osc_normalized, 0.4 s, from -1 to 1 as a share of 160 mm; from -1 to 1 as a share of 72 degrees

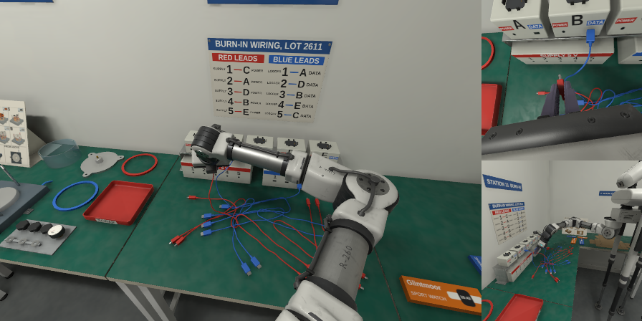R 809 178 171, 54 12 -83, 21 -98 -1, 11. Base. Head 7 39. Camera 255 11 657, 77 10 -62, 13 -99 0

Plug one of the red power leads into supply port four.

[0.300, -0.138, -0.403, 0.000, 0.002, -0.151, 1.00, 0.000, 0.000, 0.000, 0.000, 0.000]
